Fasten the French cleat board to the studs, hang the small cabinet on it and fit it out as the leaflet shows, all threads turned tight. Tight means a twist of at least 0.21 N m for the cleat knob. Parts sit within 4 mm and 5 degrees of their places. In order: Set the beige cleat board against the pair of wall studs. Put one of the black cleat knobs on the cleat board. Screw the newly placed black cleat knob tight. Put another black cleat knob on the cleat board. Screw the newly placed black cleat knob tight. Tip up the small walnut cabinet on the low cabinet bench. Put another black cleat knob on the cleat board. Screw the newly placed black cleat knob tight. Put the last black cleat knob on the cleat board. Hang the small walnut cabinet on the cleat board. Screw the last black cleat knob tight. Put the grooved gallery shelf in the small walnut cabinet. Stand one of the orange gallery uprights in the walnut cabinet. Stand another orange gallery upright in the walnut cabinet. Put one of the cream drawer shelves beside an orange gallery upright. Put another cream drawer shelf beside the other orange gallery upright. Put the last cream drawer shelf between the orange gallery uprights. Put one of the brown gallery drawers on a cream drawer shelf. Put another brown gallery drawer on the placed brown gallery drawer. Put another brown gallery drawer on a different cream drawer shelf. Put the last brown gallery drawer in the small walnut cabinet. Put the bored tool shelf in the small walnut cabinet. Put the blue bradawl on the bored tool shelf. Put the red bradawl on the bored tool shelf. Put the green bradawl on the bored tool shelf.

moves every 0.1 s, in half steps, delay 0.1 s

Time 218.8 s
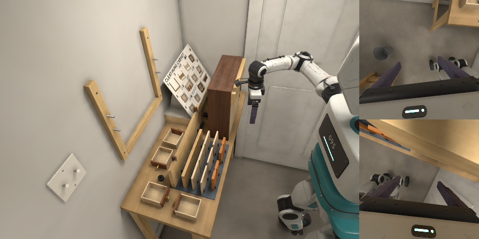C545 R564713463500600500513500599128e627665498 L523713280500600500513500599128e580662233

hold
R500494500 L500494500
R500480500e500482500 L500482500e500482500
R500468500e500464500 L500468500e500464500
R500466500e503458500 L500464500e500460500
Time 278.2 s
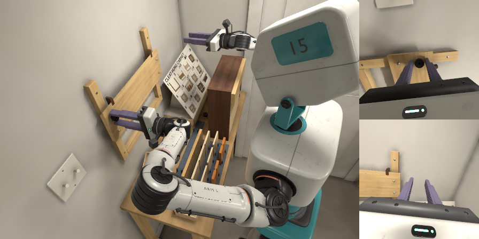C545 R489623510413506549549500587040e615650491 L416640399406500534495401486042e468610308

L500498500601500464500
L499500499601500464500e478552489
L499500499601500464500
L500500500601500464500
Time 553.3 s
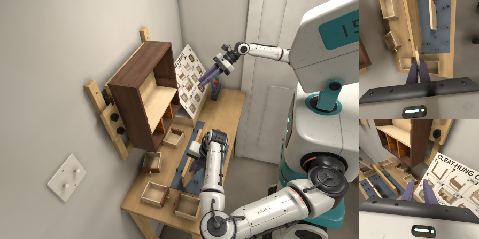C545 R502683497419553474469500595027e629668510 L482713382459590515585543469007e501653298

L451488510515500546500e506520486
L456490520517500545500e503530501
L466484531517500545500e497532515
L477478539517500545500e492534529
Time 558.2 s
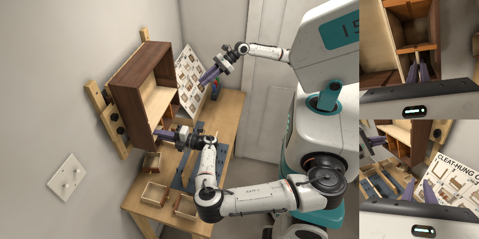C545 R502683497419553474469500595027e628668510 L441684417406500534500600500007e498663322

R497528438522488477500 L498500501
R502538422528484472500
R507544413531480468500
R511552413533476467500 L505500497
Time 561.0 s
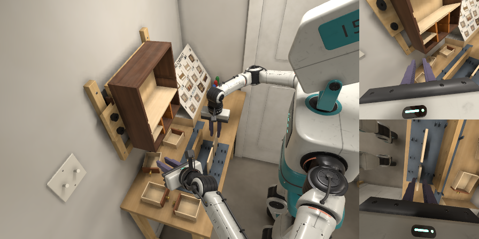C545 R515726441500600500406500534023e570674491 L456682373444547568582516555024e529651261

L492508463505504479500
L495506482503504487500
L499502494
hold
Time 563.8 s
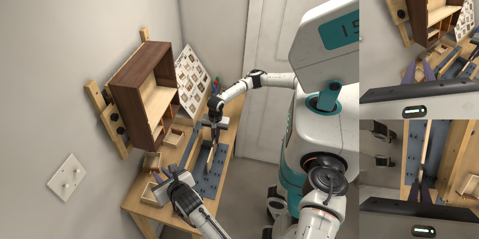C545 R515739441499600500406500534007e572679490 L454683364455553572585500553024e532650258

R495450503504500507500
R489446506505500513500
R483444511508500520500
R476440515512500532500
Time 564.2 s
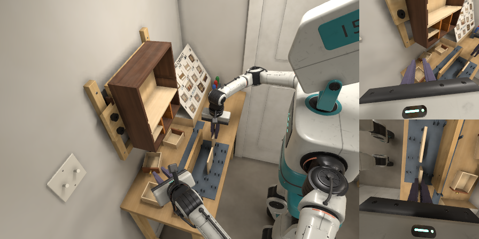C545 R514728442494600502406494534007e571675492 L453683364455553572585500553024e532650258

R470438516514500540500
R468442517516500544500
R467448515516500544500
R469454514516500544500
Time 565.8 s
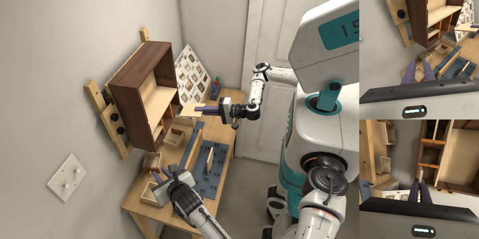C545 R492688452407514534487401505007e583677499 L454683364455553572585500553024e532650258

R483480507506500515500e496496500
R488492504504500507500
R493496504
R496500502 L500500500
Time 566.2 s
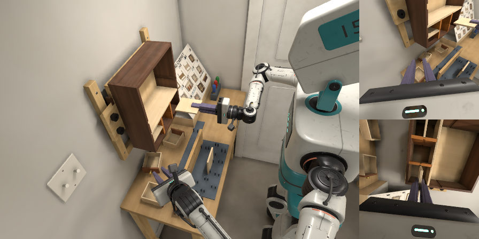C545 R488684454406500534500400500007e583677499 L454683364455553572585500553024e532650258

hold
hold
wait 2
R498500501
R495502503500498500500
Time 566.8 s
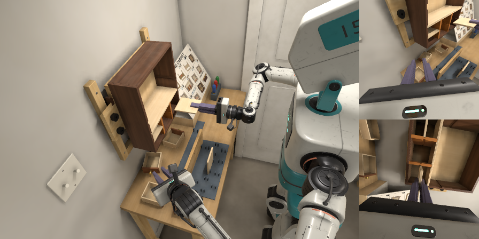C545 R488684454406500534500400500007e583677499 L453683364455553572585500553024e532650258

R490502503
R488502504
R487500505
R487500505
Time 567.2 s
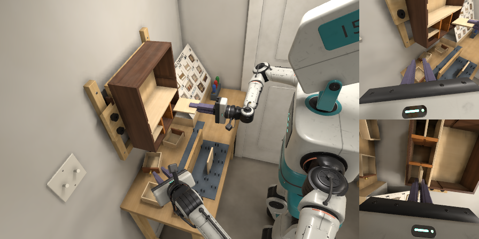C545 R485684455406500533500400500007e583677499 L454683364455553572585500553024e532650258

R488500504
R488500504
R485498506
R481498507
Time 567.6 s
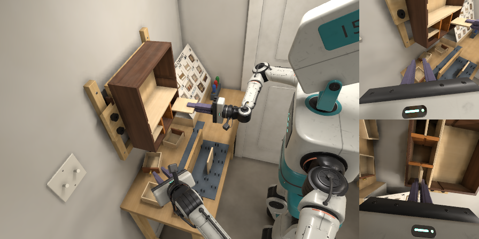C545 R483684456406500533500400500007e583676499 L454683364455553572585500553024e532650258

R473500509
R465500511
R458500515e487488496
R455500517
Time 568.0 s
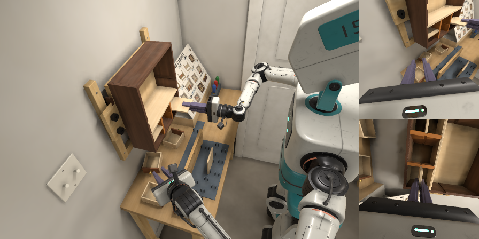C545 R477684458406500533500400500007e581676498 L454683364455553572585500553024e532650258

R453500518
R455498517
R458498515
R462500513
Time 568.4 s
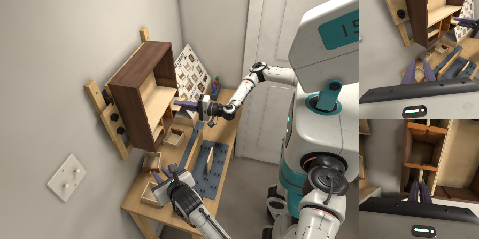C545 R466684462406500533500400500007e578674497 L453683364455553572585500553024e532650258

R470500511
R478500509
R483498507
R487498505
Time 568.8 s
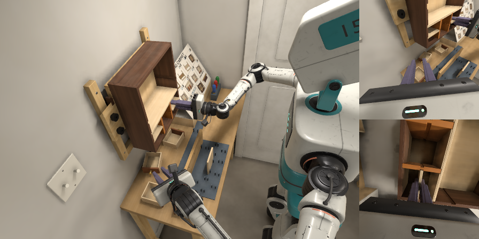C545 R460684464406500533500400500007e575674495 L453683364455553572585500553024e532650258

R492500502
hold
hold
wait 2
R498500501500500500517 L507506505496502500500
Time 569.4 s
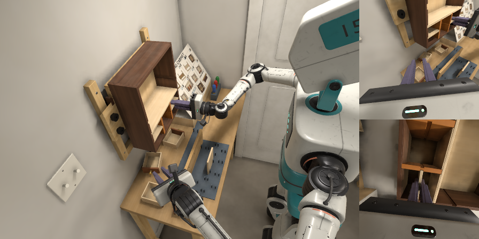C545 R459684465406500534500400500007e575674495 L454683364455553572585500553024e532650258

L516514514490506503500
L529526526484512504500
L543538536477516503500
Re500502500 L555546546471520501500e465492527
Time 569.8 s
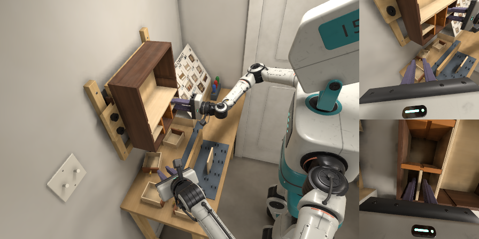C545 R458684465406500534500400500024e575674495 L457686367457557570587505549024e530650259

Re499492503 L563550553470524502500e454488537
R508500498 L563550555470524502500
R515500494 L561554556469524500500
R528502490 L562552558470526498500
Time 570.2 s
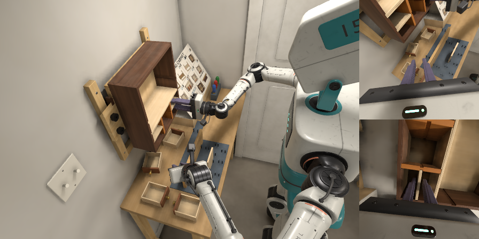C545 R459684464406500534500400500024e575673495 L471698380469573561594516529024e521648267

R538500487 L560552559471526497500
R546500485497498499500 L558550560471526497500
R548500484491498500500 L559550562472528494500e445492594
R541500488480496501500 L559548562473528491500e451490602
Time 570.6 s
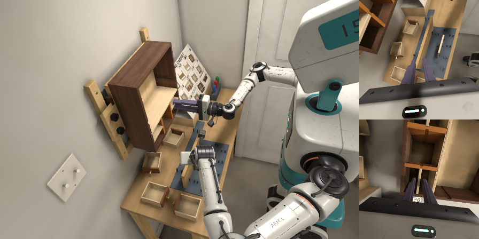C545 R467684462406501533499400501024e578674497 L483708391479584550598519509024e508648283

R529498492470492500500 L556548561473526491500e459494607
R522498500461490498500 L556546561475528491500e468500611
R518496504452488498500e543484527 L556544561477528490500
R517496511448488495500 L552538557479526490500
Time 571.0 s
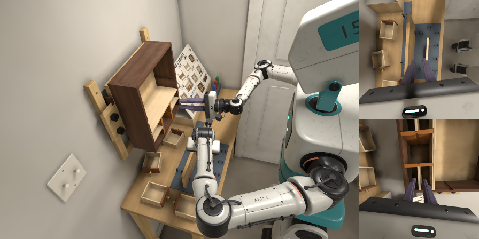C545 R474684460404509526498404526024e585674501 L497720406496595532598510482024e499647307

R521494518447490494500 L544534547482522491500
R527496526447490489500 L533524533487516493500
R531494534447492489500 L520514521493510495500
R535492542448492486500 L510506511
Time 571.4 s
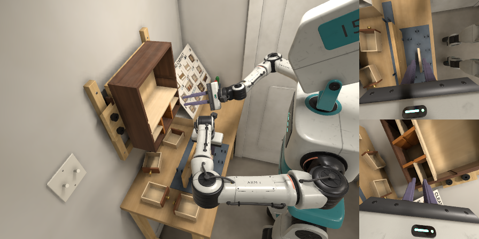C545 R480683465403523512489422562024e597669508 L505726415506598520594501467024e497649326

R540496551451492483500
R541496558454494481500
R541496558456494480500e577442510
R538500557460496480500
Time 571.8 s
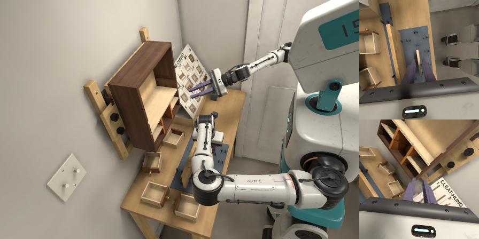C545 R488682476407537497478451584024e616659513 L506727416507598520594500466024e497649329

R535500554466498482500
R533504551468498481500
R534506552468498481500
R536506551467498479500
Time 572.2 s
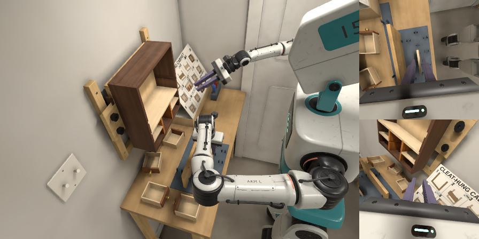C545 R495682487412545486472475593024e628652513 L506727416507598520594500466024e497650328

R530504541472498481500
R520504526479498486500
R509502513489500492500
R505500504496500497500
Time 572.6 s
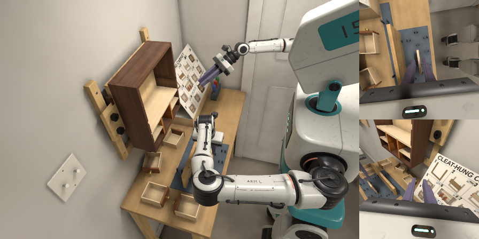C545 R501683497419553474469499595024e631651512 L506727416507598520594500466024e497650328

hold
hold
hold
L498504501
L498512501
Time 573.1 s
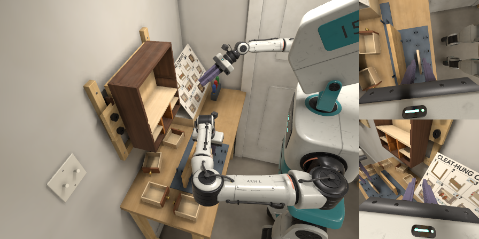C545 R502683497419553474469500595024e631651512 L506727416507598520594500466024e497650328

L500522500
L500530500
L500536500
L500540500
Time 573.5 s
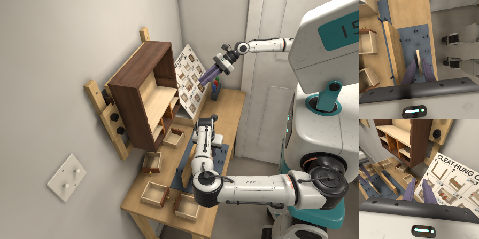C545 R502683497419553474469500595024e631651512 L506732416507598520594500466024e497652329

L500538500
L498532501
L500524500
L500516500500502500476
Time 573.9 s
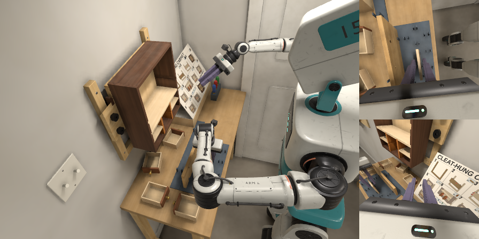C545 R502683497419553474469500595024e631651512 L506740416507598520594500466024e497657330

hold
L500502500
hold
hold
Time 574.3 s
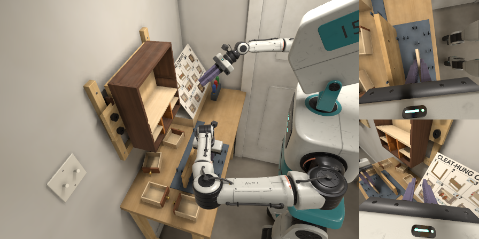C545 R502683497419553474469500595024e631651512 L506741416507598520594500465008e498658330

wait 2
L500494500
L500486500
L500476500e499482503
L500468500e498474496
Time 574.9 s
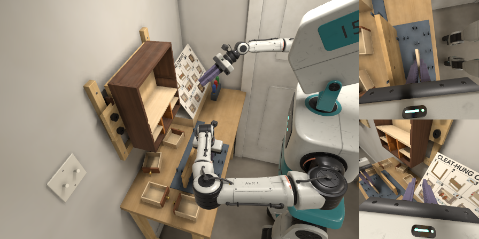C545 R502683497419553474469500595024e631651512 L506740416507598520594500465008e498657330

L499456498501500502500
L496446493503500505500
L490438485506502511500
R500500500 L482436473509504518500
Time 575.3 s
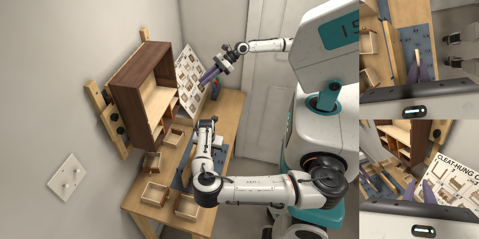C545 R502683497419553474469500595024e631651512 L505731416505598521594503465008e497651328

L469438462514506527500
L459444456516506535500
L453456457518506540500
L451468462520506544500
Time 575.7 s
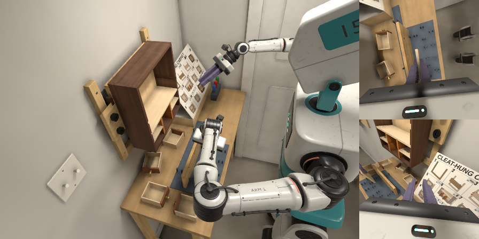C545 R502683497419553474469500595024e631651512 L499717408487594530590524463008e498644314

L452474473520504544500e516496440
L455474487519502544500e511506456
L461472502519500544500e505520479
L466470513519500546500e500528496
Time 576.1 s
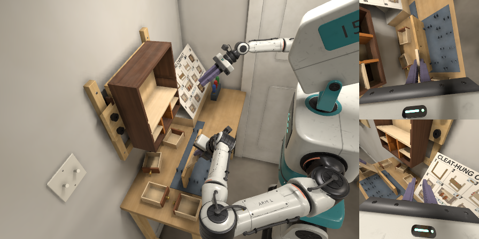C545 R502683497419553474469500595024e631651512 L489711402459580545575557467008e501644300

L473466525518498547500e491530518
Re500500500 L478460536518496547500e487534540
Re500498500 L482454548519496546500e486536559
L486450555519496546500e488536572
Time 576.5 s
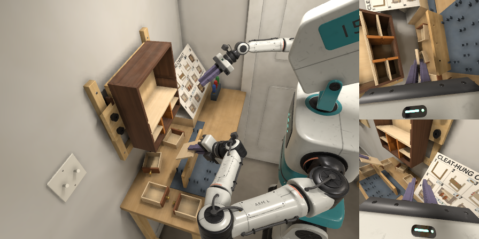C545 R502683497419553474469500595024e631651512 L483704407435555553551583477008e500650303

L492446563519494546500e490532593
L499444568519492544500
L501446567517492541500
L499454559513494534500
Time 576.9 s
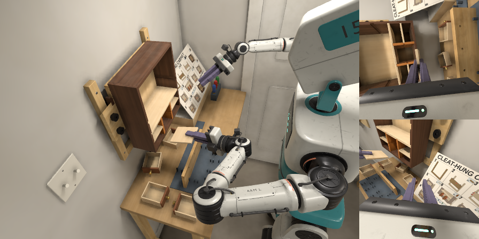C545 R502683497419553474469500595024e631650512 L481692420419522555520598491008e497657322

L495466543510496524500
L492478529506498515500
L492490515502500508500
L492498506
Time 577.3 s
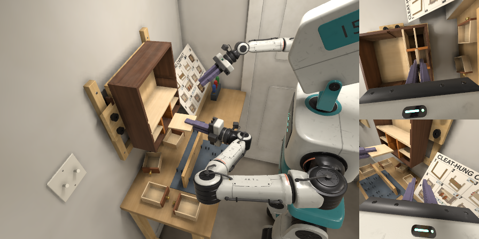C545 R502683497419553474469500595024e631650512 L480684430415501553501600499008e498660335

hold
hold
hold
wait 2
L497498504
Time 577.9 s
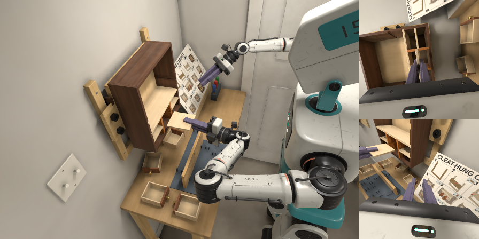C545 R502683497419553474469500595024e631650512 L479684431415500553500600499008e498660335

L494498505
L489498506
L487498505
L487500505
